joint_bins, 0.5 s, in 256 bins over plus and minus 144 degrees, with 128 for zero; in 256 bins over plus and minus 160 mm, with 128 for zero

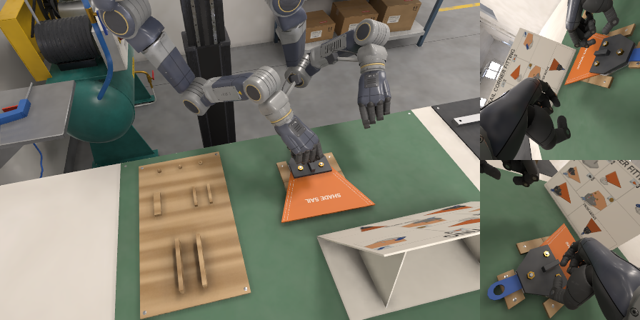R joints -63 36 23 88 -12 -80 3, 432 181 50, 0 10 -100, 81 59 5, 10, tips 18 29 106, 17 65 108, 6 44 74, -10 40 66, -22 39 59. L joints 93 21 -48 120 55 -90 -55, 400 375 96, 34 18 -92, -83 52 -20, 9, tips 18 -30 106, 18 -64 108, 6 -43 74, -10 -40 66, -21 -39 60. Torso joints 626. Base. Camera 909 -79 699, -61 11 -78, 22 98 -3

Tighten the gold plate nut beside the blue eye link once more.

136 132 127 121 150 120 90 29 128 128 128 128 128 128 128 128 128 128 128 128 128 128 128 128 128 128 128 128 128 128 25 128 128 128 128 128 128 128 128 128 128 128 128 128 128 128 128 128 128 128
